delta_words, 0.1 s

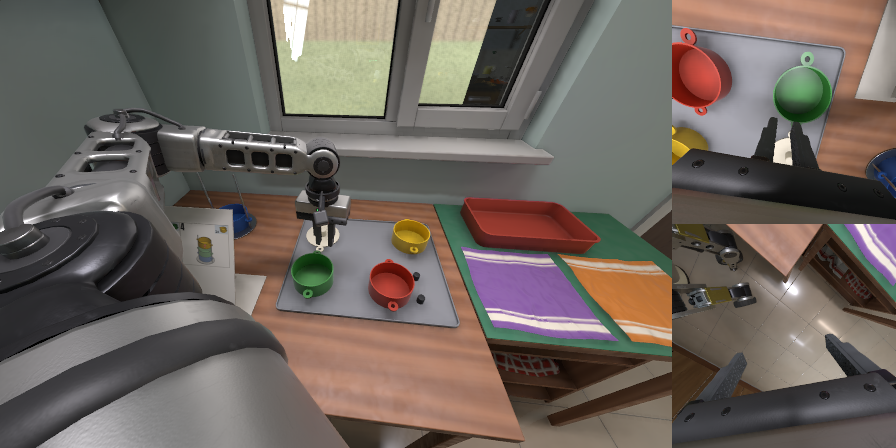R 375 246 -49, 0 100 0, 71 0 71, 110. L -27 382 394, 0 100 0, -98 0 22, 20. Base. Head 45 40. Camera 1321, 0 64 77, 100 0 0

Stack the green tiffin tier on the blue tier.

R right 0 L right 16 down 13 near 24 ccw 5 B500500500
